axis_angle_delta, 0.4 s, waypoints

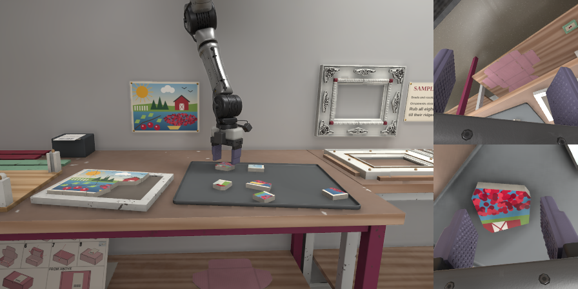R -150 -338 40, 0 0 -100, -14 99 0, 65. L 525 -64 276, 0 0 -100, 0 -100 0, 94. Base. Camera 530 309 292, -68 -70 -21, -71 70 1

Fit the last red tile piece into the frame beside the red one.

right position: -0.1 -0.2 -1.5; rotation: 0.06 0.01 1.00 0.5
left position: 0.0 0.0 0.0
base: 0.0 0.0 0.0
